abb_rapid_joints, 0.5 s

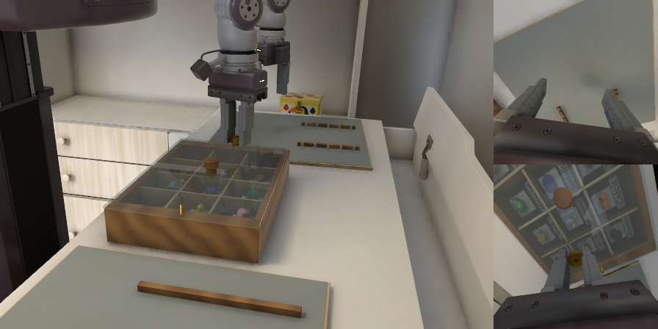R joints -38 46 33 93 -5 8 -29, 337 24 103, 1 -1 -100, -95 31 -1, 24. L joints 32 59 2 119 7 -1 -67, 338 361 113, 0 0 -100, 48 88 0, 94. Torso joints 819. Base. Camera 519 -747 361, -19 91 -37, 98 22 2
T_ROB_R: MoveAbsJ [-37.9,45.5,33.5,93.2,-4.9,7.9,-29.1], vmax, fine, tool0;
T_ROB_R: g_MoveTo 23.8;
T_ROB_L: MoveAbsJ [31.6,59.5,2.0,119.2,7.5,-0.9,-67.4], vmax, fine, tool0;
T_ROB_L: g_MoveTo 93.6;
Set_torso [819.2];
Set_base [0.0,0.0,0.0];

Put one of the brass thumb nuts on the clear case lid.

T_ROB_R: MoveAbsJ [-47.5,48.6,30.5,88.6,-0.1,12.2,-39.1], vmax, fine, tool0;
T_ROB_R: g_MoveTo 0.0;
T_ROB_L: MoveAbsJ [31.5,59.5,2.0,119.2,7.5,-0.9,-67.4], vmax, fine, tool0;
Set_base [0.1,0.0,0.0];
